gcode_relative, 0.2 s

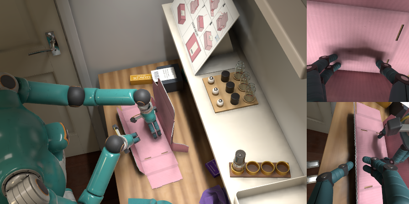R 426 34 62, 35 46 -82, 93 -8 36, 21, tips 0 -19 144, 12 19 146, -12 19 146. L 560 91 19, 14 -1 -99, 4 100 -1, 87, tips 0 52 145, 12 -55 144, -12 -49 147. Base. Camera 208 -948 1595, 21 58 -79, 91 -40 -6

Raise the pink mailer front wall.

T1 G91 G1 X3.0 Y5.8 Z-10.5 A0.0 B0.0 C0.0 S15.4
T1 M100 (thumb) 0.0 3.2 0.6
T1 M100 (index) 0.0 -2.9 0.6
T1 M100 (middle) 0.0 -2.5 0.6
T2 G91 G1 X0.0 Y0.0 Z0.0 A0.0 B0.0 C0.0 S71.8
